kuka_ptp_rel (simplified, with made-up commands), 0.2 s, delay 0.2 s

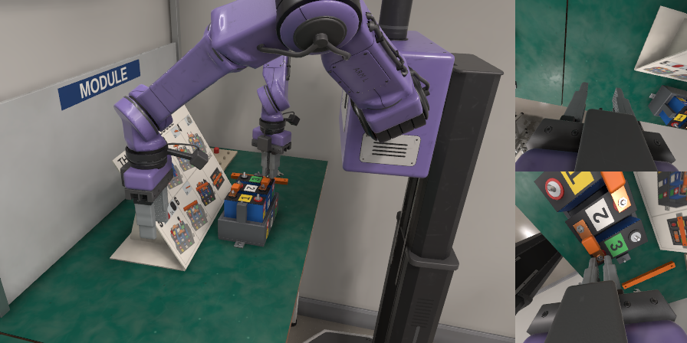R joints 140 1 36 134 -57 -30 33, 302 -78 936, 0 0 -100, 90 -43 0, 13. L joints 149 43 11 110 -39 -64 43, 467 336 1013, 0 0 -100, -3 -100 0, 46. Torso joints 820. Base. Camera 195 943 1435, 12 -89 -44, -99 -15 3

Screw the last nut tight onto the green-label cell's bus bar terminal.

R: PTP_REL {A1 -3.88, A2 4.00, A3 2.38, A4 -0.96, A5 -2.00, A6 -5.84, A7 -21.64}
R: GRIP(24.0)
L: PTP_REL {A1 0.02, A2 0.09, A3 -0.06, A4 -0.01, A5 -0.04, A6 0.02, A7 -0.07}
